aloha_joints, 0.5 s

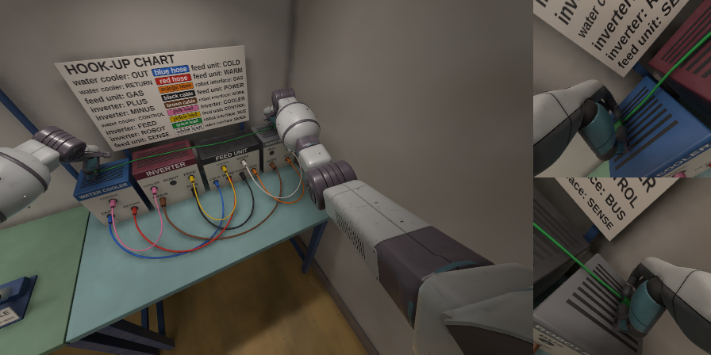R joints 71 7 -11 43 9 -58 -18, 1027 -254 212, 16 -26 -95, 96 28 8, 8, tips 24 38 133, 27 77 136, 9 54 93. L joints 71 57 -63 82 35 -64 37, 824 533 215, 2 31 -95, -98 -20 -9, 8, tips 24 -38 134, 26 -78 135, 8 -54 92. Torso joints 553. Base. Camera 130 -17 737, 70 -15 -69, -21 -98 0
[1.241, 0.987, -1.101, 1.432, 0.617, -1.124, 0.654, 0.07, 0.024, -0.038, 0.134, 0.026, -0.078, 0.135, 0.008, -0.054, 0.092, 1.234, 0.118, -0.196, 0.756, 0.151, -1.011, -0.312, 0.06, 0.024, 0.038, 0.133, 0.027, 0.077, 0.136, 0.009, 0.054, 0.093, 0.553, 0.000, 0.000, 0.000]

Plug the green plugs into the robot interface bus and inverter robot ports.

[1.238, 0.986, -1.101, 1.430, 0.616, -1.121, 0.655, 0.02, 0.025, -0.042, 0.131, 0.027, -0.070, 0.133, 0.008, -0.054, 0.091, 1.234, 0.118, -0.196, 0.753, 0.151, -1.008, -0.312, 0.00, 0.025, 0.045, 0.130, 0.028, 0.068, 0.132, 0.009, 0.054, 0.091, 0.553, 0.000, 0.000, 0.000]
